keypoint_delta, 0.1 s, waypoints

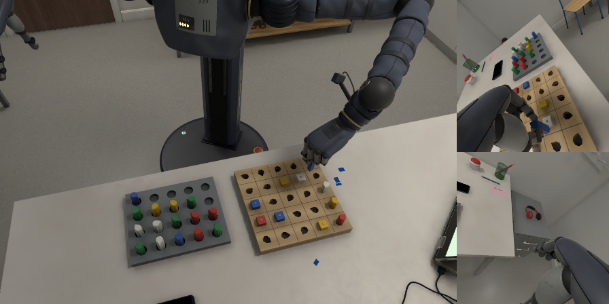R -472 463 638, 0 100 0, -30 0 -96, 96, tips 15 -12 123, 21 106 124, 4 106 125, -13 107 122, -28 104 102. L 226 680 526, -1 100 0, 91 0 42, 4, tips 15 -33 124, 16 -60 125, 7 -45 63, -10 -42 56, -22 -41 51. Camera 1526, 1 78 63, 100 -1 0

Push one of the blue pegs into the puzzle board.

R500500500 L523529503499501496506501505t501488496i502512496m500501501r500500500l500500500
